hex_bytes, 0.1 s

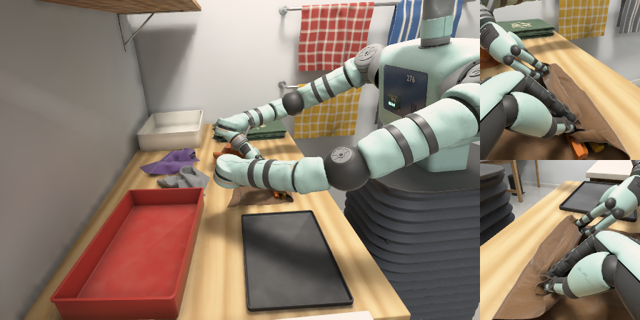R 74 443 873, 69 72 8, 7 5 -100, 0, tips 12 33 105, 18 41 105, 4 41 106. L 81 443 746, 69 72 8, 7 5 -100, 0, tips 10 -34 105, 18 -39 105, 1 -41 105. Base. Camera 1258, -2 43 90, 100 5 0

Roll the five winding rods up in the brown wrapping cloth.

81C7F77F680A81C807FFF8008008008008008008008008008157FB7ED80981D807FFF800800800800800800800800800800800800
